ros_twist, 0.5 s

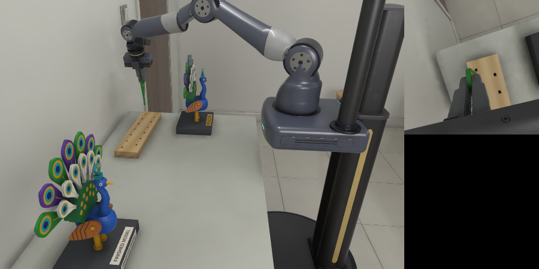R 679 -271 955, -3 -27 -96, -100 3 2, 5. Base. Camera 297 1065 1392, 8 -88 -46, -100 -9 0

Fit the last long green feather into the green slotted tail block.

twist: {linear: {x: 0.001, y: 0.003, z: 0.001}, angular: {x: 0.00, y: 0.00, z: 0.00}}
gripper: {position: 0.006}
cmd_vel: {linear: {x: -0.030, y: -0.035}, angular: {z: 0.000}}
